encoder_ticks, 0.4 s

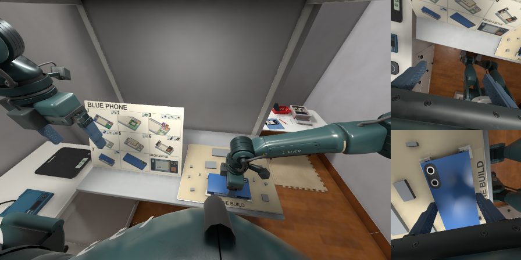R joints 89 30 -115 116 -103 68 0, 355 -91 46, 1 0 -100, -100 2 -1, 76. L joints 102 83 -73 131 -69 110 -128, 290 324 306, 1 -1 -100, 0 -100 1, 110. Torso joints 469. Base. Camera 111 10 543, 73 9 -68, 13 -99 0
3062,2384,743,3364,881,2821,2049,76,3210,2992,1219,3542,1266,3300,597,110,469,0,0,2048

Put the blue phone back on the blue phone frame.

3048,2379,736,3352,873,2813,2035,72,3210,2992,1219,3542,1266,3300,597,110,469,0,0,2048
